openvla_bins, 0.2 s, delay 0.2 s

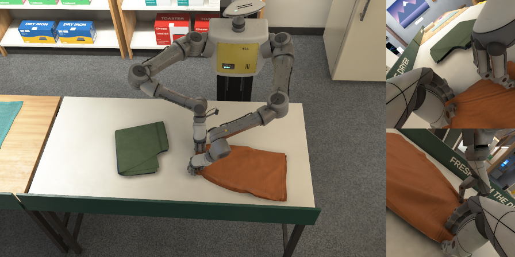R 50 93 2035, 4 62 79, -8 79 -61, 23, tips 15 32 134, 25 71 136, 6 71 135, -11 70 131. L 29 207 1955, 4 61 79, 100 -1 -4, 3, tips 19 -48 128, 24 -67 133, 6 -67 132, -11 -70 132. Base. Camera 1693, -4 -61 -79

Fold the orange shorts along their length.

128 128 128 128 128 128 5 128 130 128 128 129 128 128 131 128 128 126 128 127 128 128 128 128 128 0 128 126 127 128 129 128 128 129 128 128 130 128 128 128 128
